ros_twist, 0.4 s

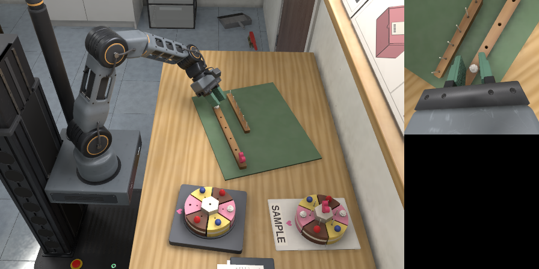R 480 206 59, 59 -40 -71, -56 -83 0, 28. Base. Camera 467 -886 1002, -3 70 -72, 100 4 0

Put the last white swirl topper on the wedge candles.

twist: {linear: {x: 0.001, y: 0.000, z: -0.032}, angular: {x: 0.00, y: 0.00, z: 0.00}}
gripper: {position: 0.028}
cmd_vel: {linear: {x: 0.000, y: 0.000}, angular: {z: 0.000}}
